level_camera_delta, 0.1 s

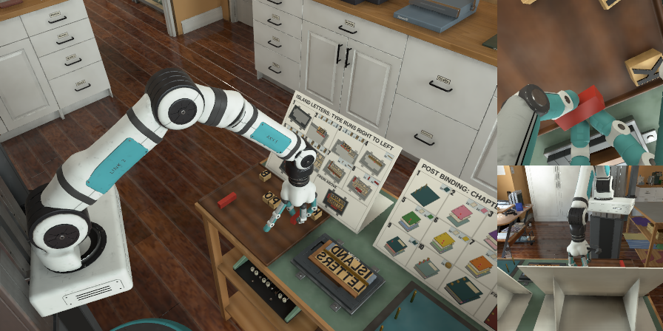R 100 990 833, 0 100 0, 76 0 -65, 17, tips 0 -16 147, 106 -35 135, 10 14 146, -10 13 147, -106 -35 135. Base. Camera 1057, -3 68 73, 100 5 0

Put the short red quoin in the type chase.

R519490469500506500485t500503499i502500498m499498499r501498499l498499497
